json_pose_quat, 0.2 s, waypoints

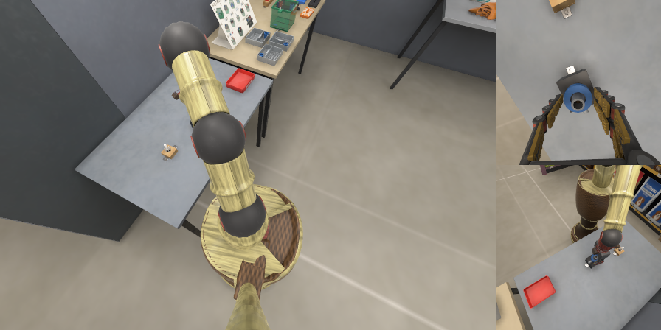R 421 -547 111, 0 -1 -100, 83 -56 1, 66. Camera -9 122 936, 10 -45 -89, -97 -23 0
{"arm": {"position": [0.421, -0.547, 0.111], "rotation": [0.003, 0.882, 0.471, 0.000], "gripper": 0.066}}

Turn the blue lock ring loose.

{"arm": {"position": [0.421, -0.546, 0.111], "rotation": [0.003, 0.942, 0.335, -0.001], "gripper": 0.049}}
